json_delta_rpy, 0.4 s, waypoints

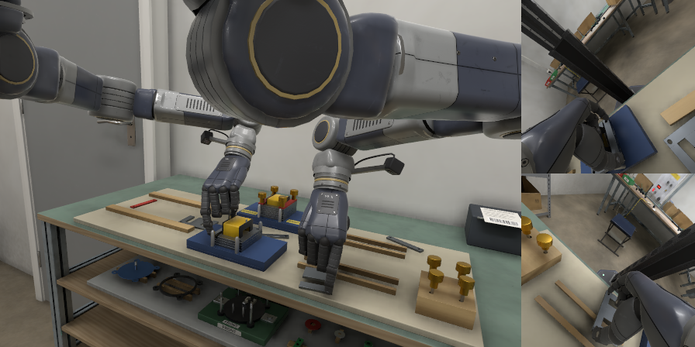R 377 -207 36, 15 -1 -99, -97 -17 -15, 46, tips 15 5 125, 15 89 126, 6 43 75, -10 40 67, -22 39 60. L 399 39 64, 0 -10 -99, 100 1 0, 43, tips 15 -7 125, 15 -86 126, 6 -43 70, -10 -41 61, -21 -39 56. Base. Camera -157 -336 329, 86 45 -23, 47 -88 4

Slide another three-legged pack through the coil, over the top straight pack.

{"right": {"position": {"x": 0.5, "y": 0.0, "z": -1.7}, "grip": 0.28, "thumb": {"thumb_x": 0.9, "thumb_y": 18.5, "thumb_z": -0.6}, "index": {"index_x": 0.9, "index_y": -17.3, "index_z": -0.5}, "middle": {"middle_x": 0.0, "middle_y": 0.0, "middle_z": -2.5}, "ring": {"ring_x": 0.0, "ring_y": 0.0, "ring_z": -2.5}, "little": {"little_x": 1.0, "little_y": 0.0, "little_z": -3.0}}, "left": {"position": {"x": 0.8, "y": 9.4, "z": 1.6}, "rotation": {"roll": -5.5, "pitch": 0.0, "yaw": -0.5}, "grip": 0.48, "thumb": {"thumb_x": 0.0, "thumb_y": 0.7, "thumb_z": 0.0}, "index": {"index_x": 0.0, "index_y": -2.5, "index_z": -0.1}, "middle": {"middle_x": 0.0, "middle_y": -0.3, "middle_z": 4.0}, "ring": {"ring_x": 0.0, "ring_y": 0.0, "ring_z": 3.7}, "little": {"little_x": 0.4, "little_y": 0.3, "little_z": 3.6}}, "base": {"forward": 0.0, "left": 0.2, "turn_left": 0.0}}
